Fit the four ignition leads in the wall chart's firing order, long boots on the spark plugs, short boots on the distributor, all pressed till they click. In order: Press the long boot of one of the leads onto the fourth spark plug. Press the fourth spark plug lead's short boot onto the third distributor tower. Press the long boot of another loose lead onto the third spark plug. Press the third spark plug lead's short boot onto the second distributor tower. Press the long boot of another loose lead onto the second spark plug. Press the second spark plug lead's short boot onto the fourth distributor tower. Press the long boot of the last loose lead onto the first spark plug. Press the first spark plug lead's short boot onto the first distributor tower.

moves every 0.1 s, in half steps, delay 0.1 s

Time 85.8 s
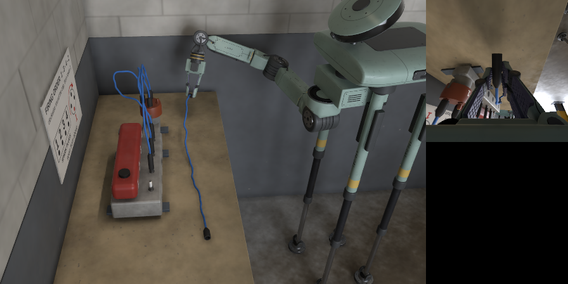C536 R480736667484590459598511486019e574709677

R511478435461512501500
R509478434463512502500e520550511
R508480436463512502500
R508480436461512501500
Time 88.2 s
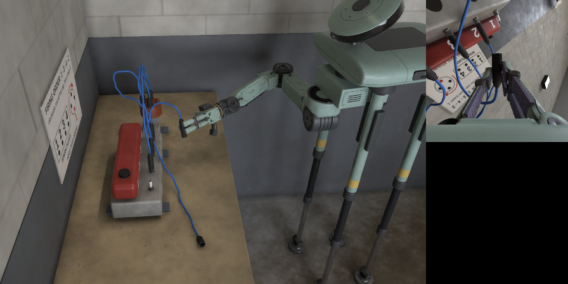C536 R479716569432493427568455442019e584719681

R472502416521516499500e413350431
R468504407529516498500e410356408
R467506409533516499500e419376396
R466504412536514504500e428398392
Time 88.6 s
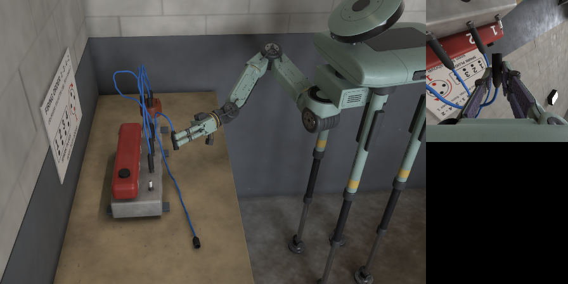C536 R473717550425504434560465429019e565689667

R463504418538514506500e437416389
R462506422536514506500e442442393
R458510423533516509500e435478399
R457514425528516512500e427518414
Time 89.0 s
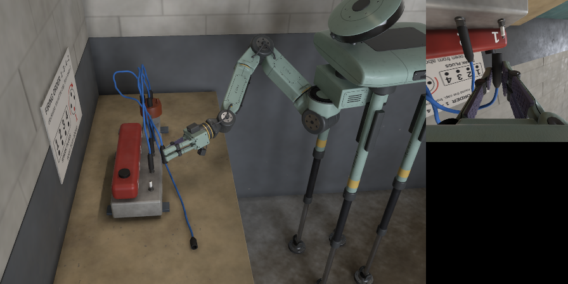C536 R466718535419516444554484417019e551672645

R458520433516514512500e425558434
R464522449506512512500e436574457
R476518470e456564476
R489512485499504504500e477542493
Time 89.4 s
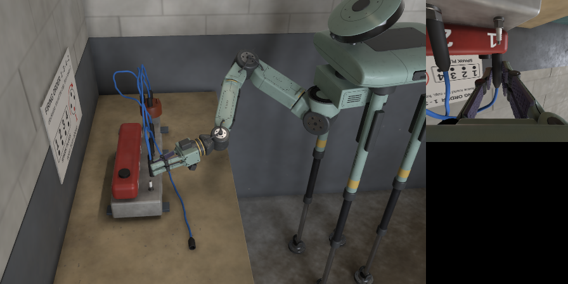C536 R457723520411515456544500410019e536682630

Re490520498
hold
hold
hold
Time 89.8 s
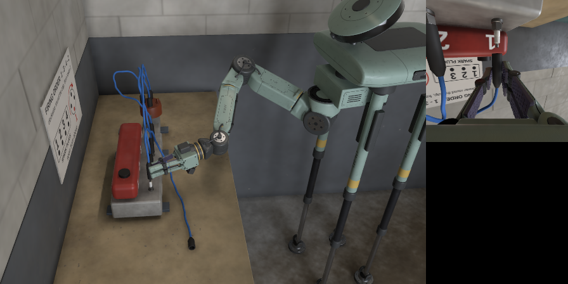C536 R456724519411514457543500410019e532687629

hold
hold
hold
hold
